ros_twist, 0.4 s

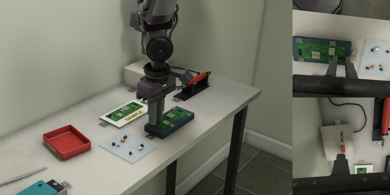R 594 -115 933, 7 -2 -100, -95 31 -7, 0. L 459 135 841, 0 0 -100, 30 95 0, 18. Base. Camera 153 960 1358, 33 -82 -46, -92 -38 1

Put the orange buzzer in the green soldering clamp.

right_twist: {linear: {x: 0.000, y: 0.000, z: 0.000}, angular: {x: 0.00, y: 0.00, z: 0.00}}
right_gripper: {position: 0.000}
left_twist: {linear: {x: 0.049, y: 0.069, z: 0.015}, angular: {x: 0.00, y: 0.00, z: 1.18}}
left_gripper: {position: 0.015}
cmd_vel: {linear: {x: 0.000, y: 0.000}, angular: {z: 0.000}}
